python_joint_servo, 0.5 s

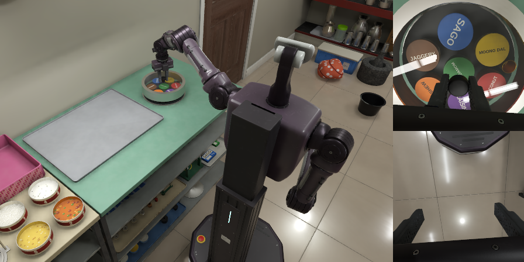R joints -10 -5 -16 118 -22 -111 35, 364 -88 731, 0 0 -100, 0 100 0, 110. L joints -18 123 -43 65 -38 52 -31, 281 754 893, 0 0 -100, 91 -43 0, 29. Torso joints 633. Base. Camera -812 -277 1851, 60 43 -67, 61 -80 3
right.servo_j([-0.176, -0.090, -0.280, 2.061, -0.377, -1.939, 0.617])
right.gripper.move(0.110)
left.servo_j([-0.312, 2.144, -0.749, 1.141, -0.656, 0.910, -0.543])
left.gripper.move(0.029)
torso.move(0.633)
base.move(0.000, 0.000, 0.000)

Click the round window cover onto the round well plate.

right.servo_j([-0.176, -0.090, -0.280, 2.061, -0.377, -1.938, 0.616])
left.servo_j([-0.325, 2.117, -0.739, 1.140, -0.643, 0.885, -0.537])
left.gripper.move(0.019)
